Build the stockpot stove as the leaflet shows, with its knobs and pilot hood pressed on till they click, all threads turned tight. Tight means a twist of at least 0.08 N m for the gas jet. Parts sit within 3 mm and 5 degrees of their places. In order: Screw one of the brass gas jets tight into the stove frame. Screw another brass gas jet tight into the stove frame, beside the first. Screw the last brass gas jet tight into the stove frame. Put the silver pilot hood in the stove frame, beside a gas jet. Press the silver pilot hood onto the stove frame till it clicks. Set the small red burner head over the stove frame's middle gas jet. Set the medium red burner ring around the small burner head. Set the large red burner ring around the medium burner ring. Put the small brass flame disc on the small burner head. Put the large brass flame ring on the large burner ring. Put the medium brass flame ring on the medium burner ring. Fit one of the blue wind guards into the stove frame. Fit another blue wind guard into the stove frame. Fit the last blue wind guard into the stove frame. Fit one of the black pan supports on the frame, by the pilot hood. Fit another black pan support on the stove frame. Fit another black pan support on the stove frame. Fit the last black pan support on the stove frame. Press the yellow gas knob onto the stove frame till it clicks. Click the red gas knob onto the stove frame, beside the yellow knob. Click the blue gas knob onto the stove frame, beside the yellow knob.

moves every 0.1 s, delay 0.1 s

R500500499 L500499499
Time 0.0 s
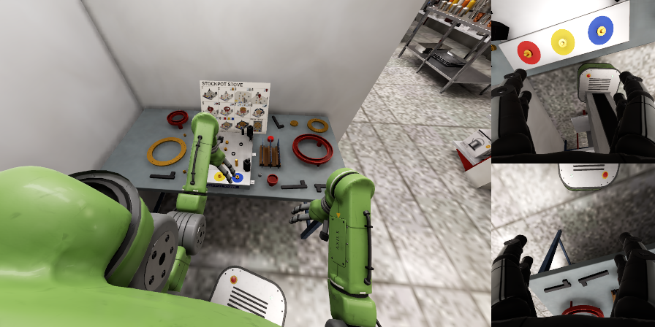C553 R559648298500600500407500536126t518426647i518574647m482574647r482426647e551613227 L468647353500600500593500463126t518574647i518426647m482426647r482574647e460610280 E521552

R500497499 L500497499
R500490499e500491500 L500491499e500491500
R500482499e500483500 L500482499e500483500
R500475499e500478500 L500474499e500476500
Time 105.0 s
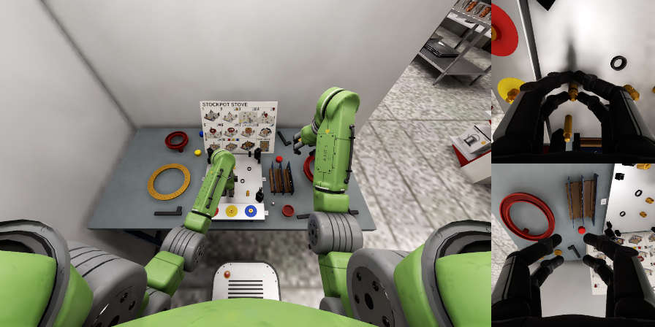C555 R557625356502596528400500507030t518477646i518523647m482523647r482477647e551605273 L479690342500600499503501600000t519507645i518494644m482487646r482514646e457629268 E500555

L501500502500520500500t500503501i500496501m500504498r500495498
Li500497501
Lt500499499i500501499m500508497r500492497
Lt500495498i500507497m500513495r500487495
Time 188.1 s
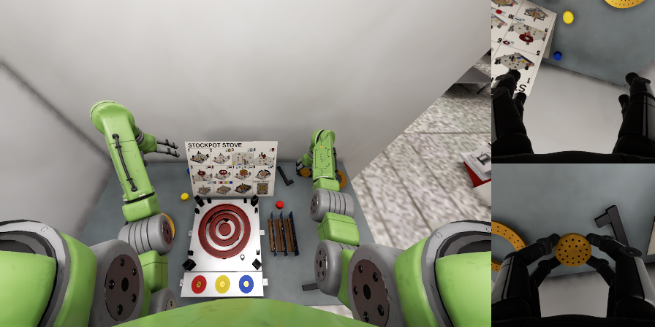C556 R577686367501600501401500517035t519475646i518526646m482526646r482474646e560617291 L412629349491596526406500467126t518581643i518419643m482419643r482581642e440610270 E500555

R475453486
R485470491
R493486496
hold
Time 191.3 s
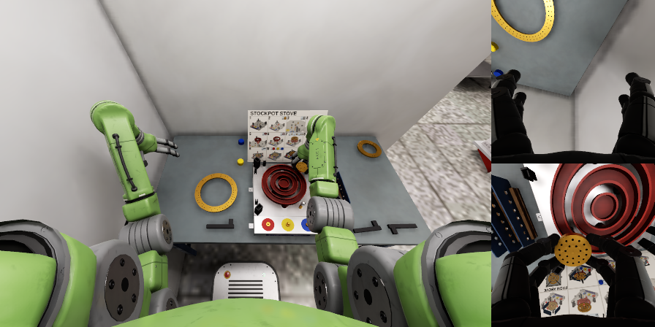C556 R566666361500600500401500517035t519475646i518526646m482525646r482474646e555613285 L412629349491596526406500467126t518581643i518419643m482419643r482581642e440610270 E500555

Ri502469487m502470488r502531487
R501500500i502469487m502470488r502531487
Ri502469487m502470487r502531486
R499500498i502469487m502470487r502531486
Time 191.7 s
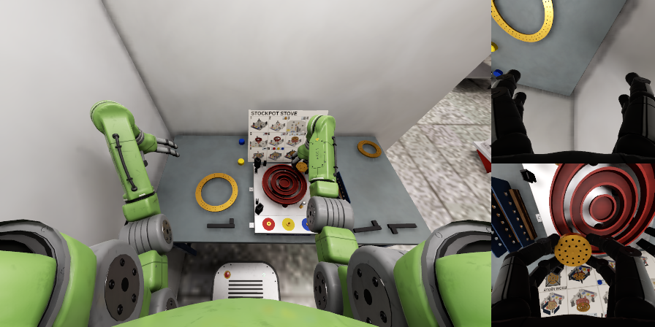C555 R566666362500600500401500517035t519475646i518526646m482525646r482474646e555613286 L412629349491596526406500467126t518581643i518419643m482419643r482581642e441610271 E500555

R491504494i502469487m502470488r502531487
R482511490i502469487m502470488r502531487
R471520485i502469487m502470487r502531487
R465525483i502469487m502470487r502531487
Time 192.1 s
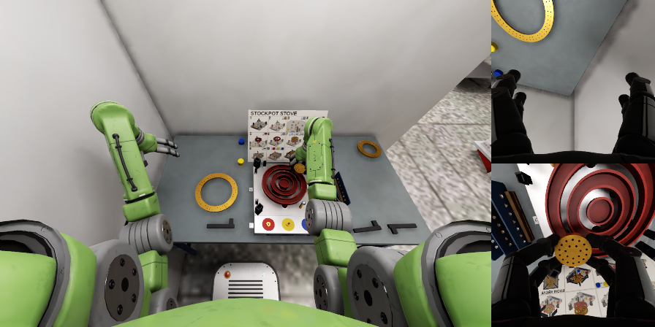C556 R563668360500600500401500517035t519475646i518526646m482525646r482474646e554615283 L412629349491596526406500467126t518581643i518419643m482419643r482581642e440610270 E500555

R468523485i502469487m502470487r502531487
R477516489i502469487m502470487r502531487
R488508494i502469487m502470487r502531487
R496502497500500501500i502469487m502470487r502531487
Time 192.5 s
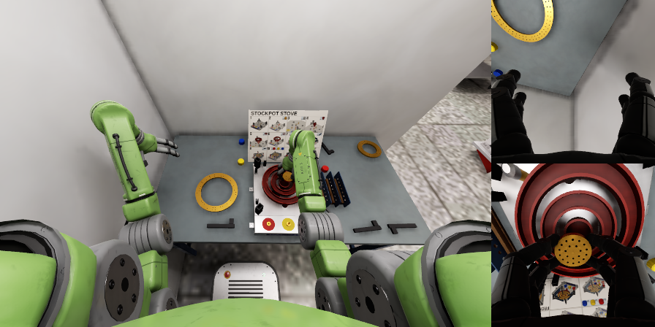C555 R551678354501600500401501517035t519475646i518526646m482525646r482474646e550621277 L412629349491596526406500467126t518581643i518419643m482419643r482581642e441610271 E500555

Ri503469487m503470487r502531487
Ri503469487m503470487r503531487
R500500498i503469487m503470487r503531487
R499508496i503469487m503470487r503531487
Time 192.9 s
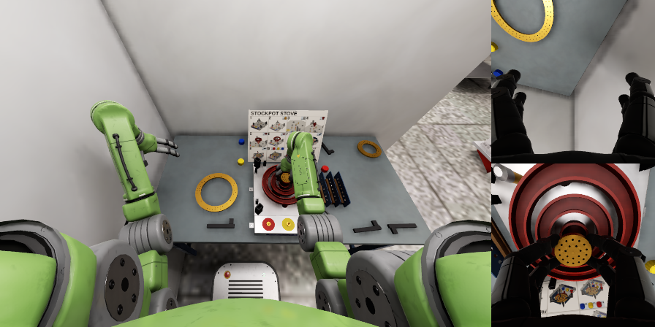C555 R549679354500600500401500517035t519475646i518526646m482525646r482474646e549621277 L412629349491596526406500467126t518581643i518419643m482419643r482581642e440610271 E500555

R498516494i503469487m503470487r503531487
R499517495501500500500i503469487m503470487r503531487
R500513497i503469487m503470487r503531487
Rt498521492i503469487m503470487r503531487
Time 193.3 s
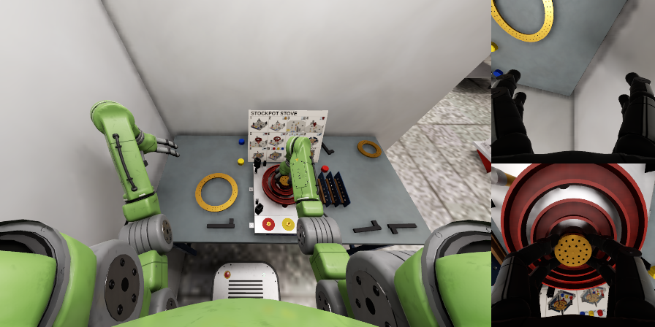C555 R549684352500600500402500517035t519475646i518526646m482525646r482474646e549624275 L412629349491596526406500467126t518581643i518419643m482419643r482581642e440610271 E500555

R500502499i503469487m503470487r503531487
Ri503469487m503470487r503531487
Ri503469487m503470487r503531487
Rt499516495i502476492m502477492r502524492 Lt500496502i500502502m500503502r500500501
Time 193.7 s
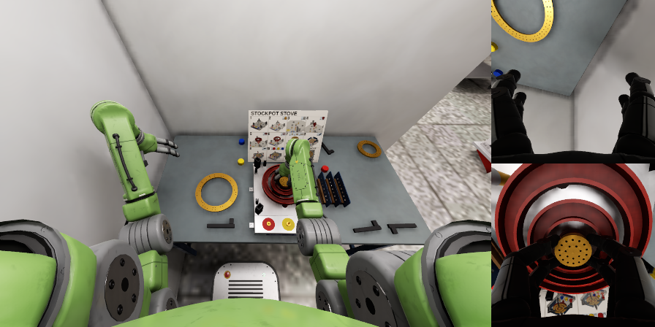C555 R549686353500600500402500517035t518475646i518526646m482525646r482474646e549624275 L412629349491596526406500467126t518581643i518419643m482419643r482581642e441610271 E500555

Rt500505499i501491498m501492498r501508498 Lt500490504i500508504m500509504r500494504
Rt500499500i500501500m500501500r500499500 Lt500488503i500512504m500512504r500490504
R501501499t500499500i500501500r500499500 Lt500491501i500513502m500512502r500488503
Rt500498500i500501500m500501500r500499500 Li500510501m500510501r500490502
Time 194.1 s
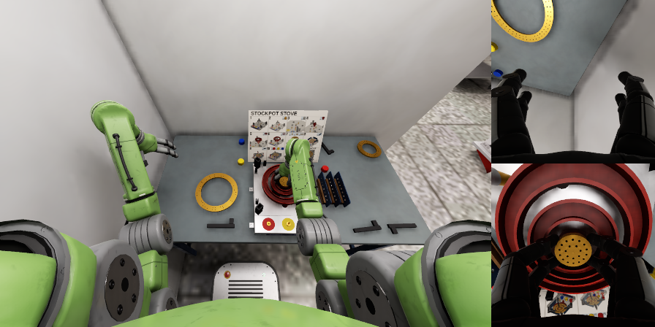C555 R549686353500600500402500517037t519474646i518527646m482527646r482473646e549624275 L412629349491596526406500467126t518572646i518426646m482426646r482576645e441610271 E500555

Rt500498500i500501500m500501500r500498500 Lt500499500i500511500m500512500r500489500
Rt500495500i500504500m500504500r500496500 Lt500499500i500512500m500512500r500488500
Rt500495500i500505500m500505500r500495500 Lt500494501i500512500m500511500r500489500
Rt499494500 Lt500490500i500512500m500512500r500488500
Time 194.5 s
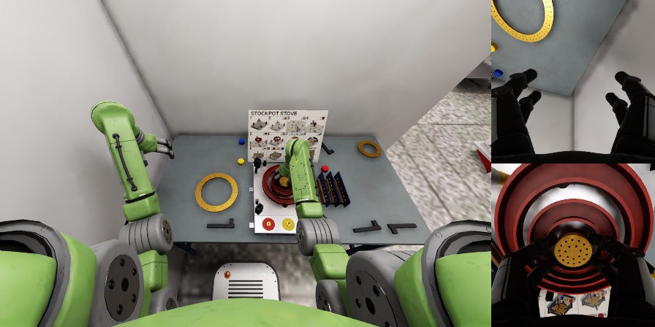C555 R549686353500600500402500517044t519471646i518530646m482530646r482470646e549625275 L412629349491596526406500467108t518567646i518443647m482443647r482559647e441610271 E500555

Lt500489500i500512500m500512500r500488500
Rt500494501i500504501m500504501r500496501 Lt500490500i500512500m500512500r500488500
Rt500494501 Lt500491500i500512500m500512500r500488500
Rt500493502i500505501m500505501r500495501 Lt500491500i500512500m500512500r500488500
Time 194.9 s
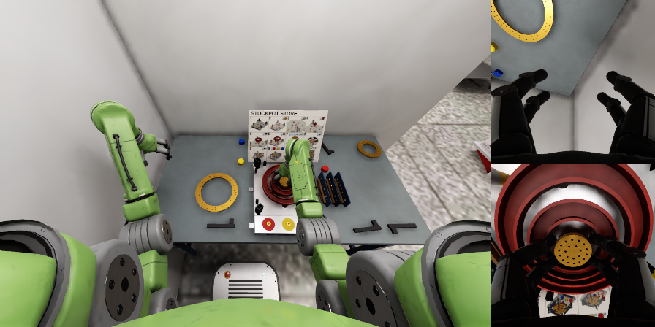C555 R549686353500600500402500517045t518470646i518531646m482530646r482469646e549624275 L412629349491596526406500467081t518554647i518457647m482457647r482545647e441610271 E500555

Rm500506501 Lt500491500i500510500m500510500r500488500
Rt500492502i500506501r500494501 Lt500490500i500505500m500505500r500495500
Rm500507501 Lt500490500i500503500m500503500r500495500
Rt500491501i500507500r500493501 Lt500489500i500502500
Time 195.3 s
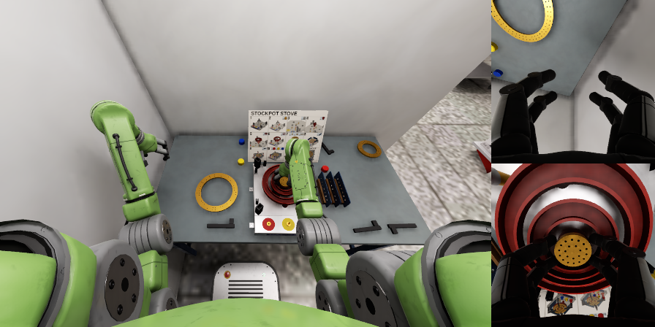C555 R549686353500600500402500517045t518470646i518531646m482530646r482469646e549624275 L412629349491596526406500467060t518543647i518467647m482467647r482534647e441610271 E500555

Rm500508501 Lt500495499i500510498m500510498r500490498
Rt501490501i500508501m500509501r500492501 Lt500479495i500533489m500533489r500467489
Ri500509501 Lt500497500i500499500m500499500r500501500
R501498499t501489501m500510501 L502501499
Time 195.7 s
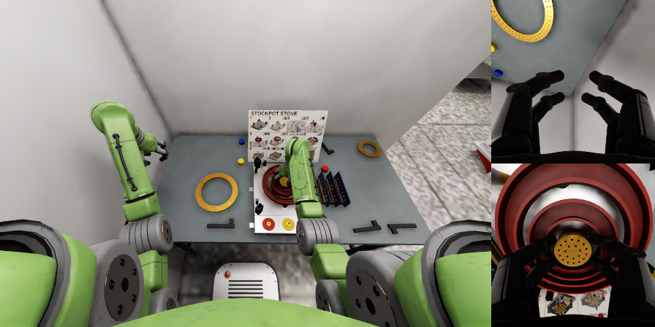C555 R549686353500600500402500517045t518469646i518531646m482530646r482469646e549624275 L412629349491596526406500467023t518525644i518486642m482486642r482515642e441610271 E500555

R498488499m500511501r500491501 L506511499498502500500
R491477499t501488501i500510501 L511524499496504499500
R470472498501498501500i500506501m500508501r500495501 L517539500495507499500
R448476495500496502500t500504500i500497500m500497500r500503500 L521550500494508498500
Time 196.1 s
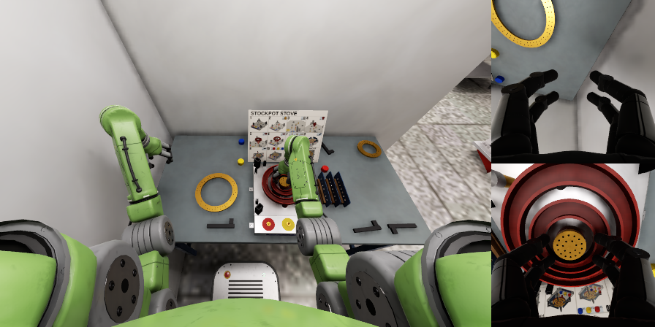C556 R547681352500600500402500517062t519460647i518538647m482538647r482463647e549623275 L414634349492597524405500469045t518531647i518470646m482470646r482530646e441612270 E500555

R433482495500495502500t499508499i500494499m500494499r500505499 L524557500492509498500
R428490496500494502500t499508499m500494499 L524559501492510497500
R426499496500494502500e476494509 L525559501493510497500
R427508495500495503500i500499500r500501500e475497510 L525558501493510497500e503511500
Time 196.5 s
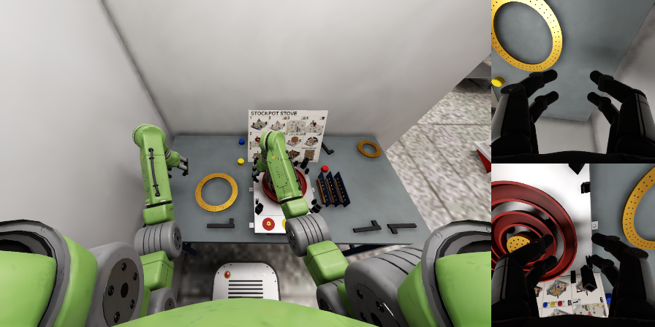C555 R519674351498600501400498510052t518466646i518534646m482534647r482466647e542621276 L425660350498599513401500484045t518531647i518470646m482469646r482531646e444620270 E500555

R432521495500495503500r500501500 L525557500493510497500
R440533495500495503500 L524554500494509497500
R453535496500496502500 L520544500495507497500
R468529497 L514531500497506497500
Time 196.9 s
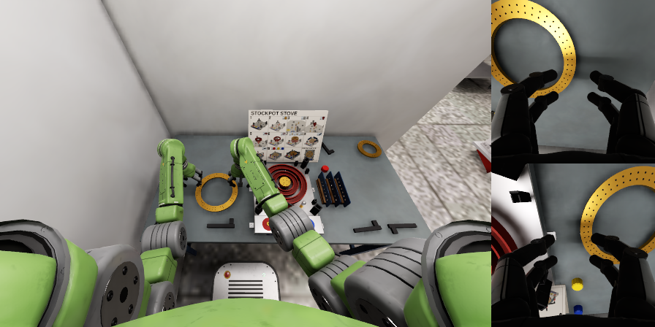C555 R492684349496600500400496503051t518467646i518533646m482533646r482467647e531621280 L435683350503600502400503497045t518531647i518470646m482469646r482531646e446624272 E500555

R484516498501499502500 L508516500
R495506498
hold
hold
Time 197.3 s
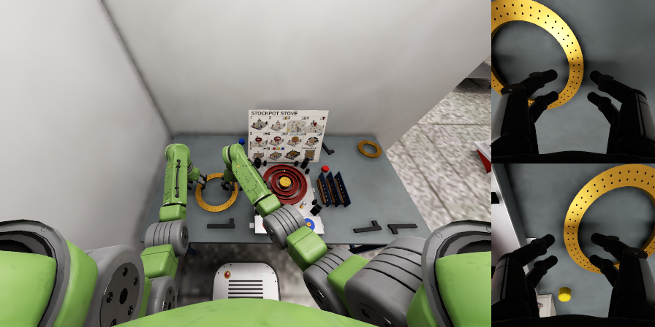C556 R486690348495600500400495501051t518467646i518533646m482533646r482467647e528623281 L438690350506600500400506501045t518531647i518470646m482469646r482531646e446626273 E500555

hold
hold
R501500501 L501499500
L502499500
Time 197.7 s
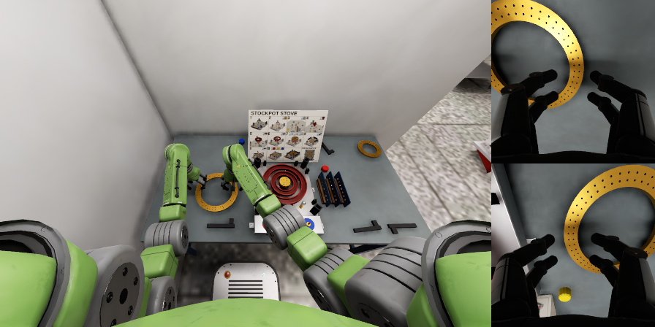C555 R485690349494600500400494501051t518467646i518533646m482533646r482467647e528623281 L438690350506600500400506501045t518531647i518470646m482469646r482531646e446626273 E500555

hold
Le499508503
Le499508503
hold
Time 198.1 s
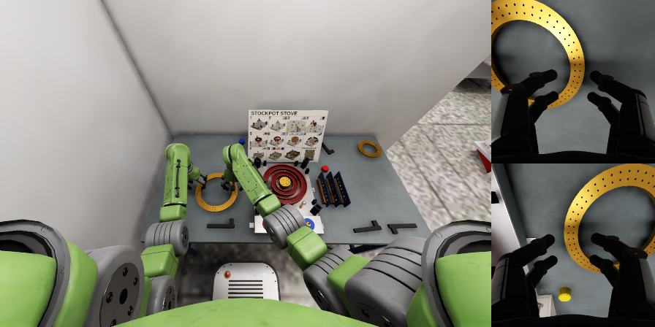C555 R486690349494600500400494501051t518467646i518533646m482533646r482467647e528623282 L438689350506600500400506501045t518531647i518470646m482469646r482531646e446627273 E500555

R501505499 L500505498
R500516499 L499515497
R500525499 L498524497
R501528499 L499528497
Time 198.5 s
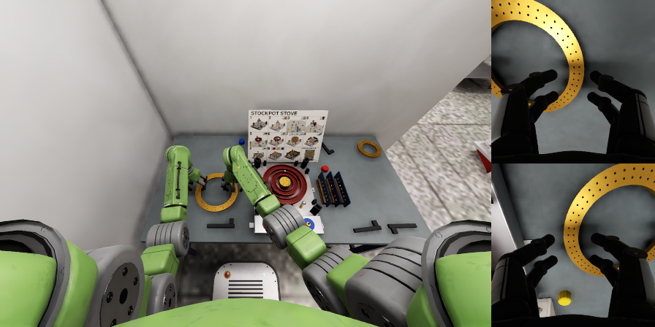C555 R485694349494600500400494501051t518467646i518533646m482533646r482467647e527624282 L438694350506600500400506501045t518531647i518470646m482469646r482531646e446629273 E500555

R501526499 L499526498500500501500
R501520498 L500521498
R501512498 L501512499
hold
